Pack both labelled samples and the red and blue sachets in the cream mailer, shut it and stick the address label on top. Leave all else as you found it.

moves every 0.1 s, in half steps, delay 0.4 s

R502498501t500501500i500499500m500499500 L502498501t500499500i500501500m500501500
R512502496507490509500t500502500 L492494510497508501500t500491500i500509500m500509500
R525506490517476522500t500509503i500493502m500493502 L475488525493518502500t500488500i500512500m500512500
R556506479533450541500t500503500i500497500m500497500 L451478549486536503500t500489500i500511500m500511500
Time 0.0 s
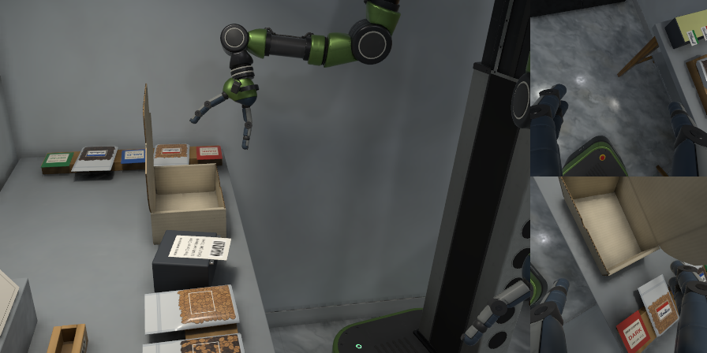C526 R471619557457583465410461518126t500425646i512574647m488574647e565563579 L586619369469587462407480530126t500575645i512426647m488426647e627566470

R589502470550424560500t500507502i500495502m500495502 L428468575481552504500t500489500i500511500m500511500
R623490466562400571500t500514503i500489503m500489503 L414460595476566506500t500489500i500511500m500511500
R646476467570386573500t500501500i500499500m500499500 L407452607473572509500t500489500i500511500m500511500
R658460476573380567500t500506501i500495501m500495501 L408448614472576513500t500489500i500511500m500511500
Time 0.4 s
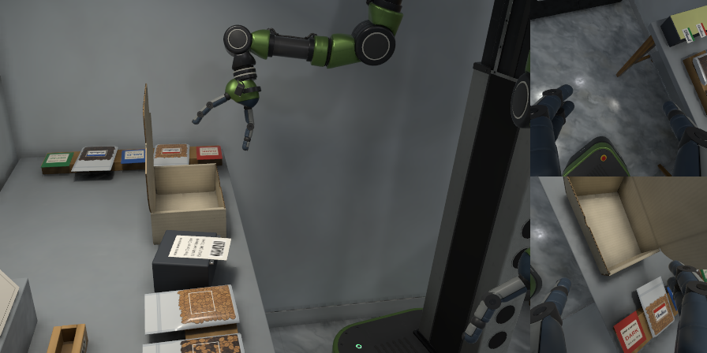C526 R472619557456583466410458513126t500428646i512572647m488572647e567564579 L585618370468587462408480533117t500568646i512434647m488434647e627566471

R661448483571380560500t500494498i500505498m500505498 L413446619471578514500t500489500i500511500m500511500
R646446495565392549500t500503500i500499500m500499500 L418444623472578517500t500499500i500500499m500500499
R622450500554412538500t500496498i500504498m500504498 L423442627472578517500t500493500i500506500m500506500
R584462505537438525500t500502500i500498500m500498500 L435444618476570518500t500497500i500504500m500504500
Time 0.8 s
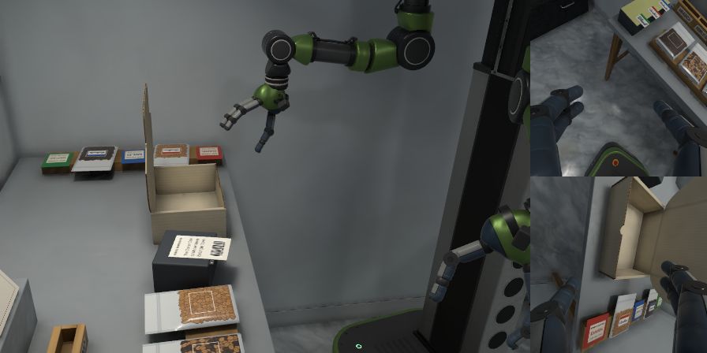C526 R490618551444575465441434453109t500438649i512564649m488564649e591566579 L570612384453581464425485565088t500553646i512448647m488448647e628566476

R548478504520464514500t500493498i500504498m500504498 L450454601481558516500
L468466571487542512500t500497499i500503500m500503500
L481480542t500487498i500510499m500510499
Rt500497499 Lt500499500i500501500m500501500
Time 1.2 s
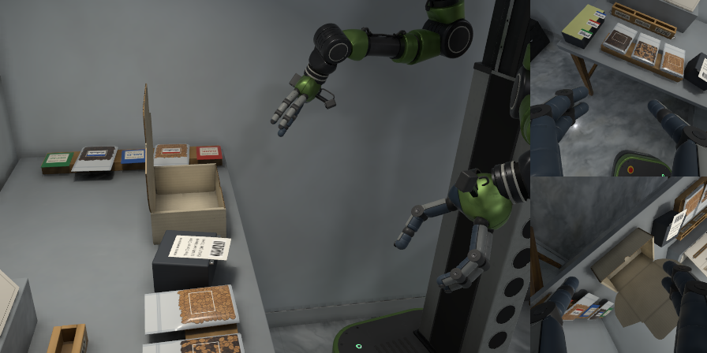C526 R510611550446574460490447416111t500437648i512565648m488565648e617561591 L559605400437573474453491588077t500547646i512453646m488453646e630566481

Lt500501500
L501498503499502502500
hold
hold
